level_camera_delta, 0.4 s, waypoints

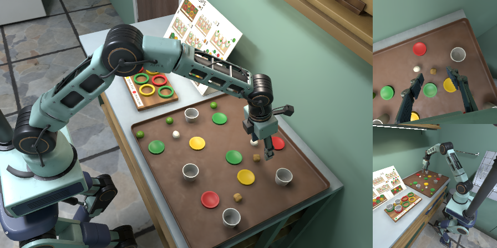R 280 814 605, 25 96 9, 37 -1 -93, 71. Base. Camera 918, 3 76 65, 100 -4 0

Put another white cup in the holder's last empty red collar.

R576504425501504497500
